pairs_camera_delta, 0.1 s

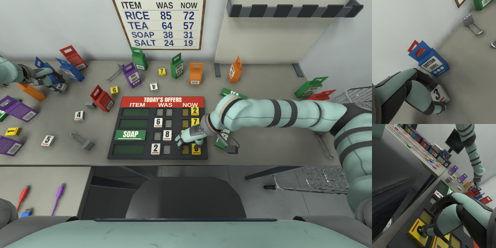R 11 77 479, -5 55 83, -100 -2 -5, 34, tips 13 16 105, 18 63 105, 3 63 105. L -551 -167 618, 0 45 89, 0 89 -45, 32, tips 13 -14 104, 17 -59 105, 3 -60 105. Base. Head 0 54. Camera 502, 0 -45 -89

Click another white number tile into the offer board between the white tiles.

R: position x=+0 y=-3 z=-8 rotation rx=-0.1 ry=-0.7 rz=+0.3 grip=-1 thumb thumb_x=+0 thumb_y=+1 thumb_z=+0 index index_x=+0 index_y=+0 index_z=+0 middle middle_x=+0 middle_y=+0 middle_z=+0 | L: position x=+10 y=-9 z=-28 rotation rx=-0.1 ry=+0.3 rz=+0.4 grip=-15 thumb thumb_x=+2 thumb_y=-22 thumb_z=-5 index index_x=-1 index_y=+14 index_z=-3 middle middle_x=+0 middle_y=+8 middle_z=-2 | base forward=+0 left=+0 turn_left=+0.0
